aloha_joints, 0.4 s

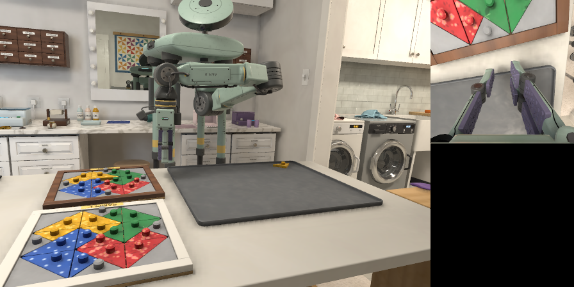R joints -14 108 86 113 73 86 11, 544 -312 80, 1 0 -100, -94 34 -1, 26. Torso joints 606. Base. Camera 1373 -589 293, -86 47 -19, 47 88 4
[-0.249, 1.880, 1.501, 1.976, 1.266, 1.508, 0.193, 0.21, 0.606, 0.000, 0.000, 0.000]

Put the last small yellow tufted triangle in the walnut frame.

[-0.570, 1.851, 1.413, 2.175, 1.251, 1.536, 0.267, 0.21, 0.606, 0.000, 0.000, 0.000]
